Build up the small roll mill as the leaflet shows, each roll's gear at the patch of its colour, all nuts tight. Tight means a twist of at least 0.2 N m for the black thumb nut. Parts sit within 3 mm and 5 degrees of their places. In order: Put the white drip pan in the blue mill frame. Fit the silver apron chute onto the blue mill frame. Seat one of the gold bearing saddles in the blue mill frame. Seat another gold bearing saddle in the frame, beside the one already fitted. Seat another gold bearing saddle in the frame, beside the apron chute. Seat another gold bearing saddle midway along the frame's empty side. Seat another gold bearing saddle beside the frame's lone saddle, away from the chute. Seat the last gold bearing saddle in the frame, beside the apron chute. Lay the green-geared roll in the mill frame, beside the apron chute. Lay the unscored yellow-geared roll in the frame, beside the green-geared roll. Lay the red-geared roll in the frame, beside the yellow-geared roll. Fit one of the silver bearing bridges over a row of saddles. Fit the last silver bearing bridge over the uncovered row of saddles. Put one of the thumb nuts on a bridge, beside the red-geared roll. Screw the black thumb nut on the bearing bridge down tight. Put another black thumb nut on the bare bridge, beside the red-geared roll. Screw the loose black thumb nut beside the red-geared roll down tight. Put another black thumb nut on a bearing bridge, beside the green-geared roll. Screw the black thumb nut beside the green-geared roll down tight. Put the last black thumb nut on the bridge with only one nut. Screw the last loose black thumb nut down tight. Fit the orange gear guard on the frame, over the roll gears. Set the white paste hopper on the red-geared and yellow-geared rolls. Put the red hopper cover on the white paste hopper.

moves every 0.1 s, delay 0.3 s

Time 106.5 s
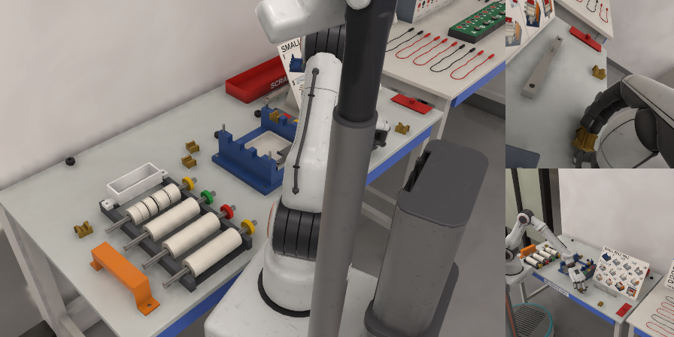C538 R581735561503600502584496554034t521539676i533595678m509593677r486557593l470556583e535600466

R499498500m500493498r500500496l501501497
R497490501t500512497i499494499r499501496l500500497
R494480501501499500500t500513496i499493498m500492497r499501496l500500497
R487466503501498500500t500514496r499501496l500500497
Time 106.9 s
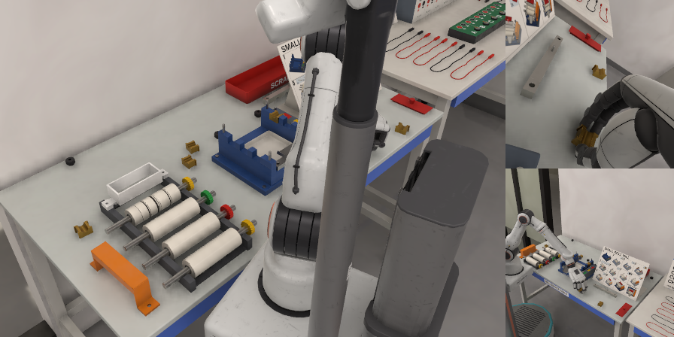C538 R581735561503600502584496554024t522545675i533591677m509590677r486557587l471557579e535600466

R480458504500498500500r500501496l500501497
R473454506500497500500
R469454506499496500500
R466454507499496500500r500502498l500501499
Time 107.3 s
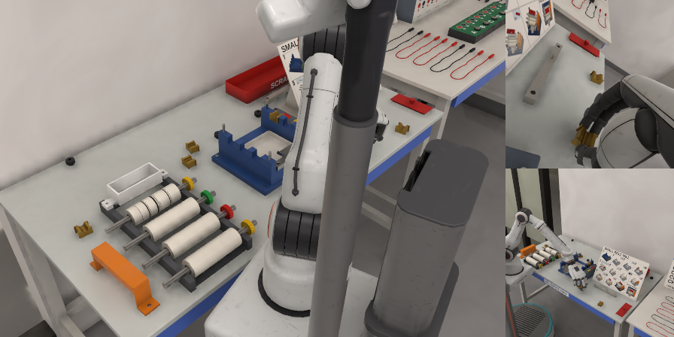C538 R577725562504600503583495555024t522545675i533590677m509590677r486558583l470557575e532596458

R463458508499496501500
R459466509500495501500
R457478510500495501500
R453492510499495501500
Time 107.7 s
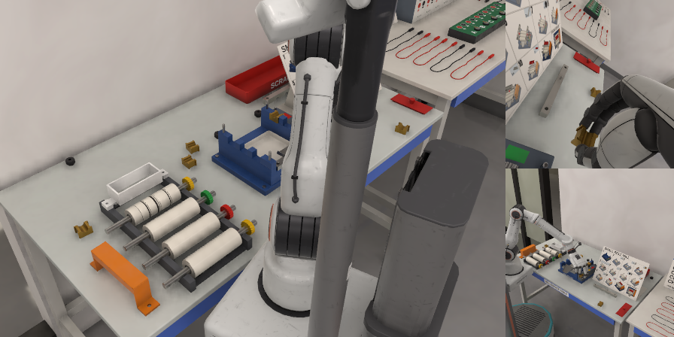C538 R564706565504600503580495560024t522545675i533590677m509590677r486559580l469559573e526592449

R449503511499494501500
R450512511500494501500
R457515510500495501500
R470514506500496501500
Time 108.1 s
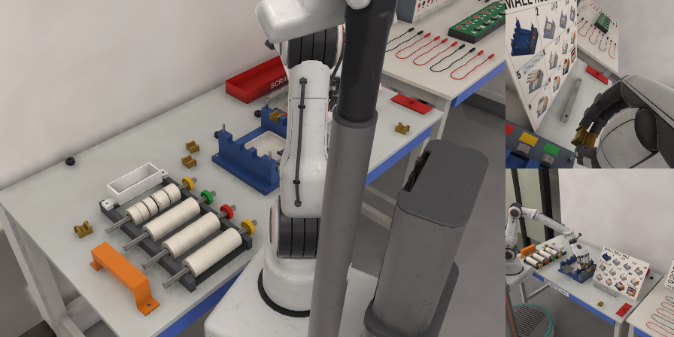C538 R544699570504600503576495565024t522545675i533590677m509590677r486560580l469559573e522592449

R481511503
R491506501
hold
hold
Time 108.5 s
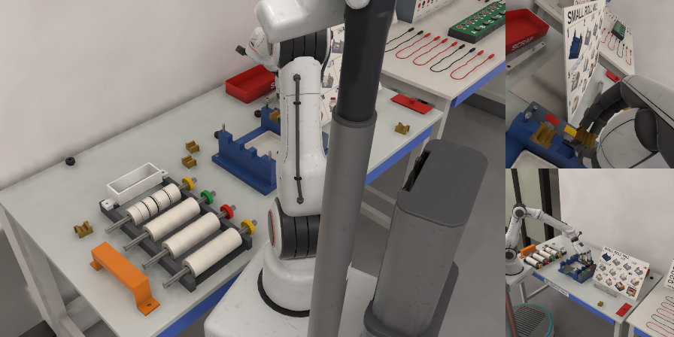C538 R528705574504600503571495570024t522545675i533590677m509590677r486560580l469559573e519594455

hold
hold
R501505498499499500500t502514496m499492497r499501499
R501511497498498500500
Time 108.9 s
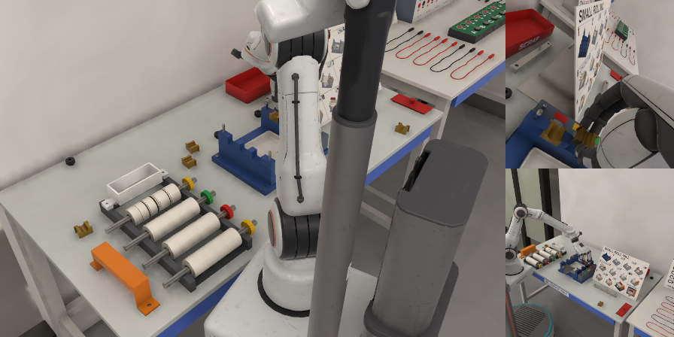C538 R526706574503600503571496570024t522545675i533590677m509590677r486560580l469559573e519594455

R500513497
R500508498
hold
R500500499
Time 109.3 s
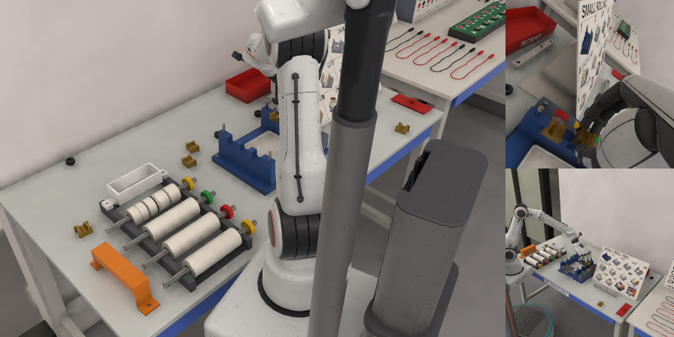C538 R527710573503600501570497572024t523545675i533590677m508590677r486561579l469559572e519595457

hold
hold
R500503499
R500507499t500511497i499495499m500494498
R500508499t500504499i500498499m500498499
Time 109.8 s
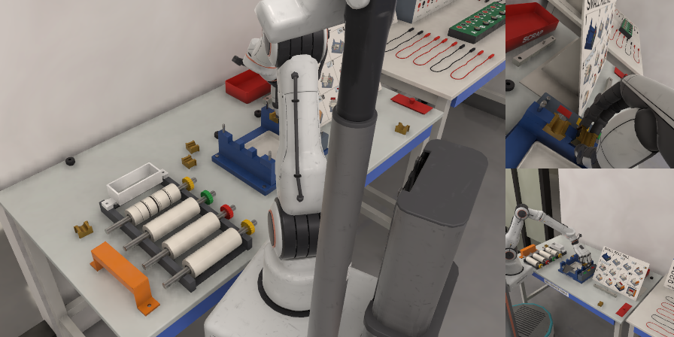C538 R527711573503600501570497572024t523545675i533590677m508589677r485561579l469559572e519595457

R500506499t500499500i500501500m500501500
R500503499t500499500i500501500m500501500
Rt500498500i500502500m500502500
Ri500502500
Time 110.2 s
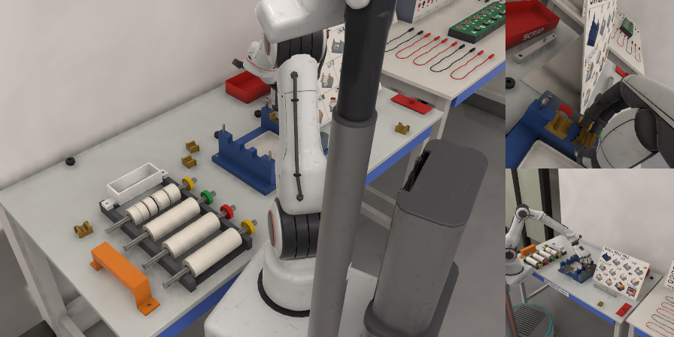C538 R527714573503600501570497572025t522544676i533591677m509590677r485561579l469559572e518596459

Rm500501500
R500497499t500498500m500502500r500499502l500499502
R500489499t500497500r501496504l500500504
R501479499t499495501i500503501m500504501r500497509l500498504
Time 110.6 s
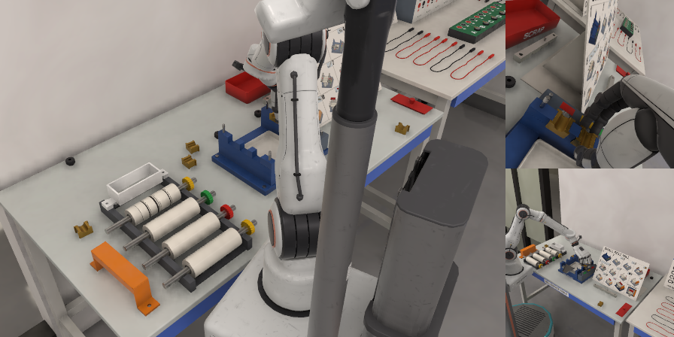C538 R527715573503600501570497572029t522542676i533593677m509592677r485561579l469559572e518596459

R507475501500499500500r500499506l501497508
R515477503t499497501r500500504l501498505
R528485506500499500500i500501500m500501500r500500503l501500504
R539494508500498500500t500499500i500501500r500500503l501500502
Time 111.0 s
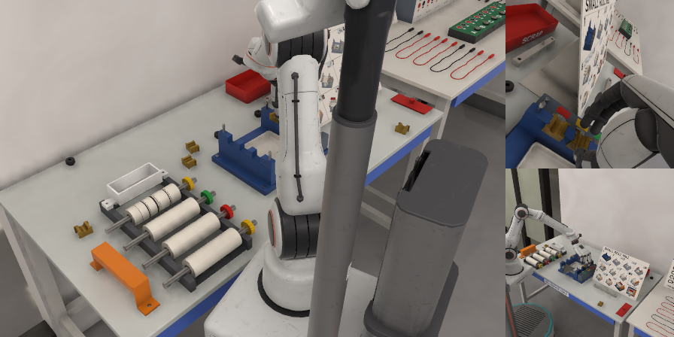C538 R528708573503600501569497572037t522538676i533596678m509596678r486557587l469557578e519594456

R548501510r500500503l501499503
R552504511501498500500r500500503l500500502
R554508511501498500500r500500503l500500502
R553510511501498500500r500500503
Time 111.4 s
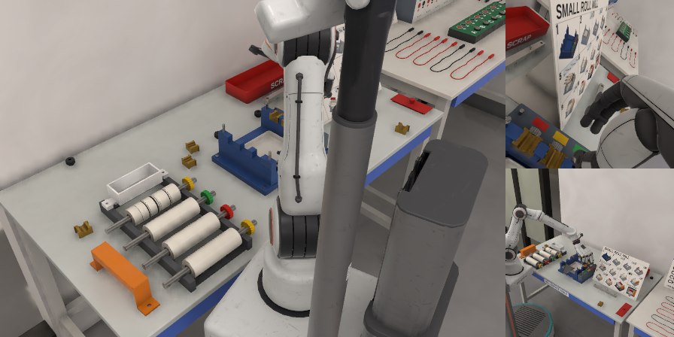C538 R544705577503600501568498574039t521536677i533597678m509597678r486557590l470556583e524594456

R553512511501498500500l501499501
R553513511502498499500
R553513511502498499500
R551512511
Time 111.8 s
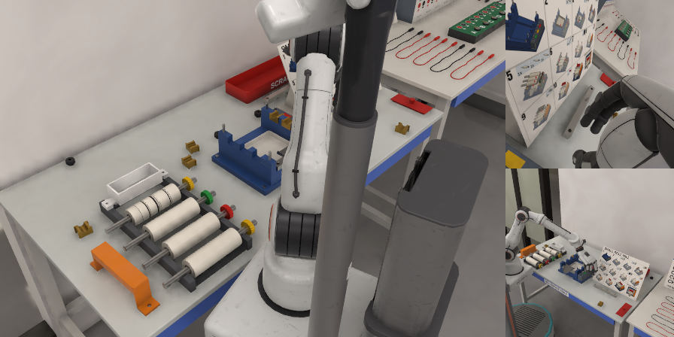C538 R567709582501600501565499576040t521536677i533597678m509597678r486557594l469556585e532598463

R553513511501498499500
R552513511501498499500
R552512511502498499500
R551512511502498499500
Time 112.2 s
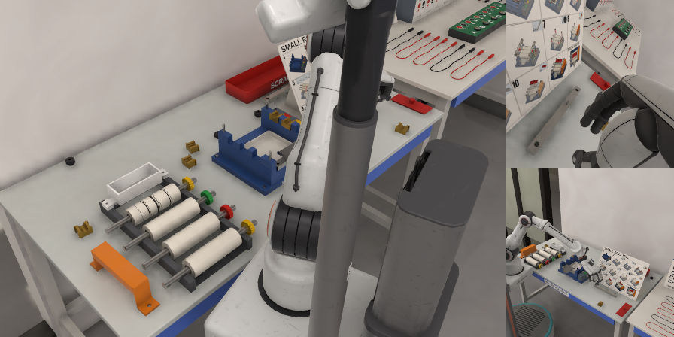C538 R590715588501600501562498578040t521536677i533597678m509597678r486557594l470555585e541604471

R548512510
R543512509501499499500
R532510507502499499500
R521508505502499499500
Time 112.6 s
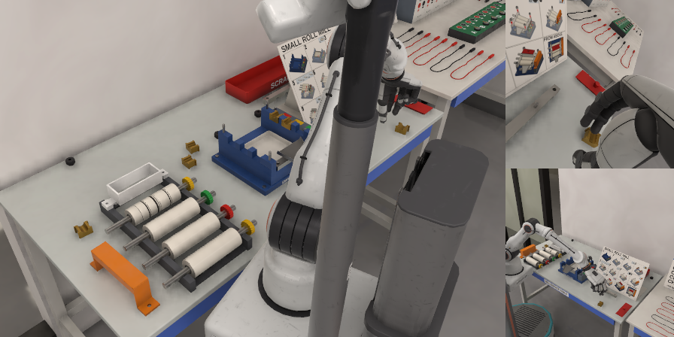C538 R612721593501600501560498580040t521536677i533597678m509597678r486557594l470555585e553614478

R510504502
hold
hold
hold
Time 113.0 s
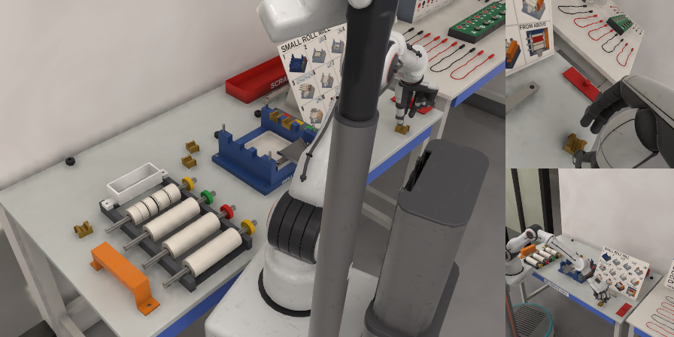C538 R622725595501600502558497581040t521536677i533597678m509597678r486557594l470555585e559620481

hold
hold
hold
R498499500
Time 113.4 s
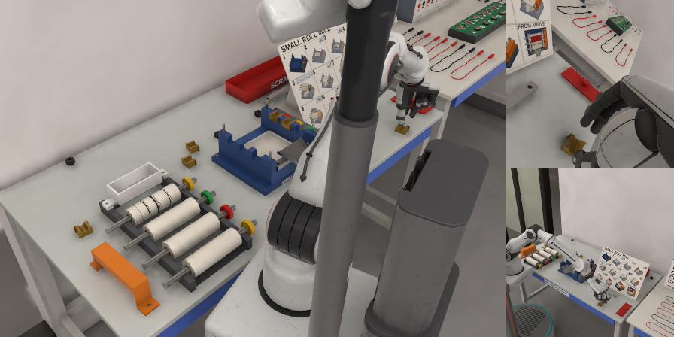C538 R622725595502600503558496581040t521536677i533597678m509597678r486557594l470555585e559620481

hold
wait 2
R499507499
R499515498
R499520498
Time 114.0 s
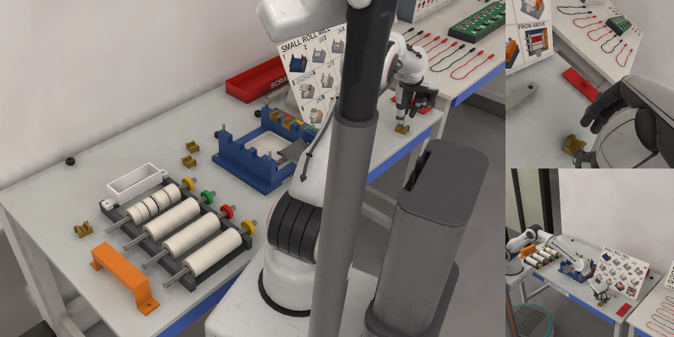C538 R622725595502600503558496581040t521536677i533597678m509597678r486557594l470555585e558620481

R500519499
R499517499
R499512499
R499504499
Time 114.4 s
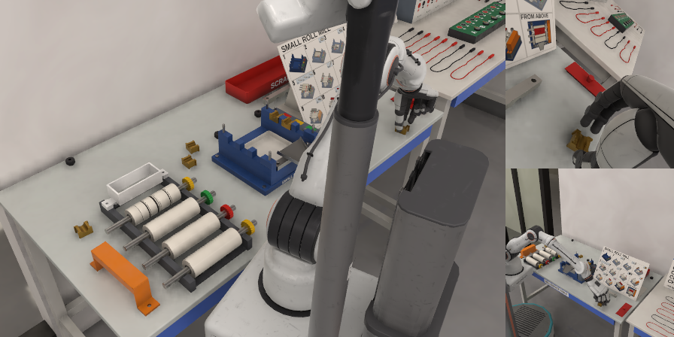C538 R622733595502600503558497581040t521536677i533597678m509597678r486557594l470555585e560623483

R499504499
hold
hold
R499503499t500503500i500496500m500497500
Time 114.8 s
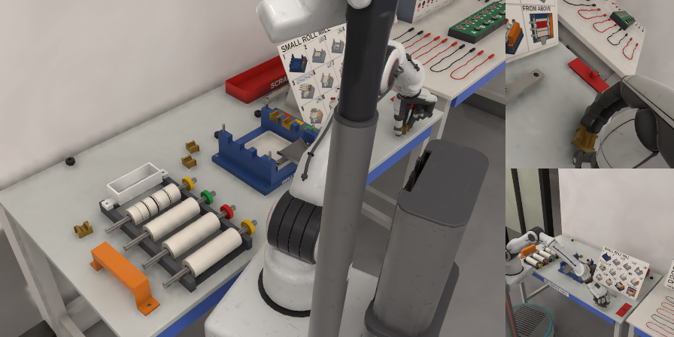C538 R622735595502600503558497581040t521536677i533597678m509597678r486557594l470555585e560624484

R499501499t500502500i500498500m500499500
Rt501508499i500496499m500496499r500500497l500501498
Rt501515497i499493498m500494498r500500496l501500496
Rt502519496i499492498m500492497r500500496l501501496
Rt501514496i499493498m500493498r500500496l501501496
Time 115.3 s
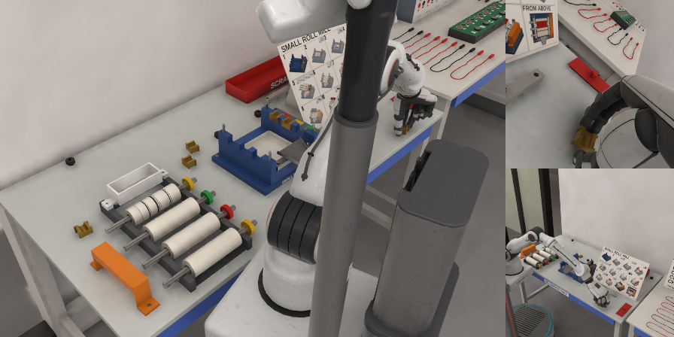C538 R622735595501600503559497581037t521536677i533594678m509595678r486557594l470555585e560624484

Rt501512497i500493499r500500496l501501496
R499499499r500500496
R496491499t501512497m500494498r500501496l500501497
R491483498t501513497i499492498m500493498r500501496l500501497
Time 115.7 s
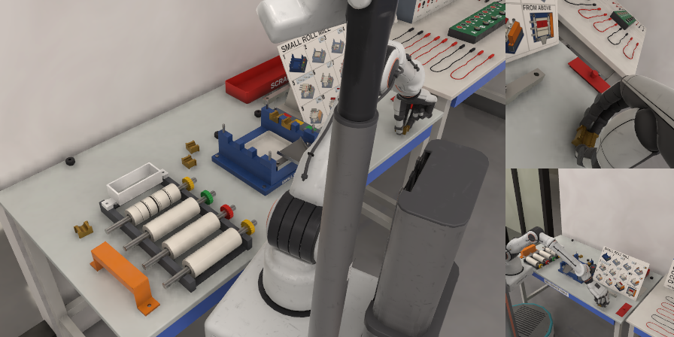C538 R622735595502600503559497581024t522545675i533590677m509591677r486557589l470557580e560624484

R481476494501501499500r499501496l500501497
R470474489500502500500t501514496r499501496l500501497
R460475486500502500500
R454476484499502500500t501515496i499492498m499493498r500502498l500501498
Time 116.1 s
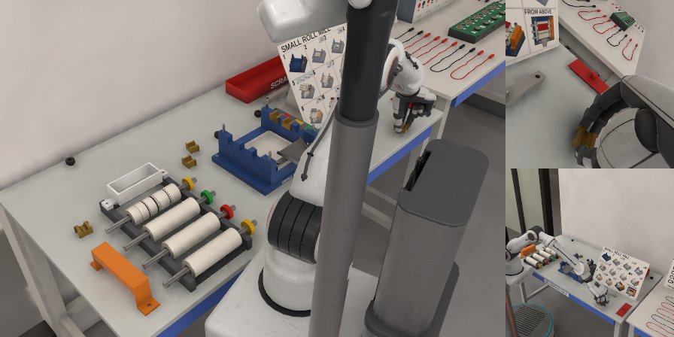C538 R619731594502600503559496581024t522545676i534590678m509590677r487558584l470558576e557619481

R453478483499502500500
R453477484499503500500
R453477483r499502499
R452477483498502501500
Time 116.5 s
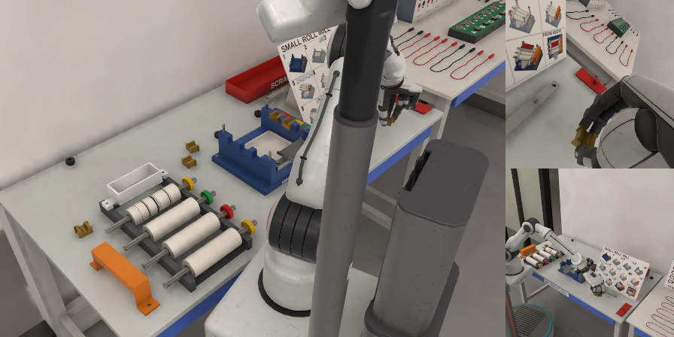C538 R602721588503600504561495579024t522545676i534590678m509590677r486559580l469559573e546606472

R451477482498503501500
R452478483499502501500
R453478483499502501500
R453478483498502501500
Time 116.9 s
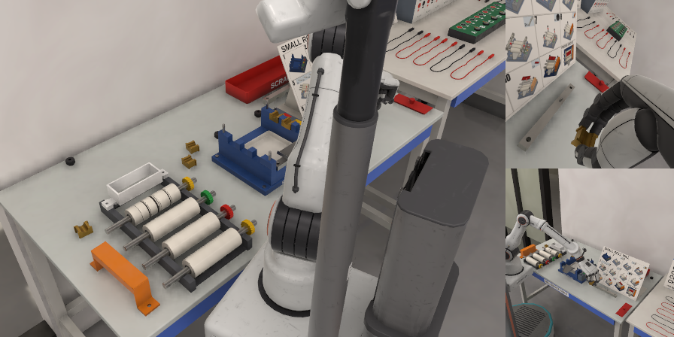C538 R582711581503600504564495576024t522545676i534589678m509590677r486561580l469559572e535597461

R451478483498502501500
R451481483499502501500
R451487483499502501500
R454495483498502501500
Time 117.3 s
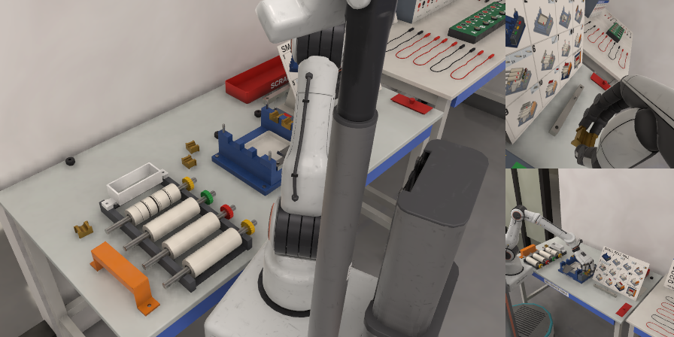C538 R561702574503600504567495574024t522545676i534589678m509590677r485561580l469559572e527592450

R463507486498502501500
R473515491
R485519494
R493517497
